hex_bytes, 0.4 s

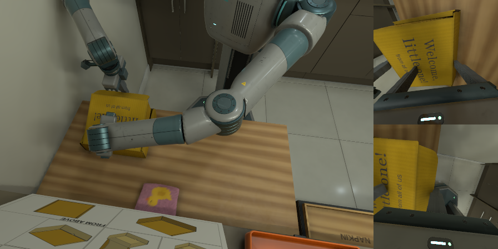R -260 719 607, 3 98 19, 14 -19 97, 0. L -291 737 410, -24 82 51, -12 50 -86, 121. Base. Camera 835, 1 85 52, 100 -1 0

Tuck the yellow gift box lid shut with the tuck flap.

8047F87FD800800800FFF7FD7F8801800800800106800800800
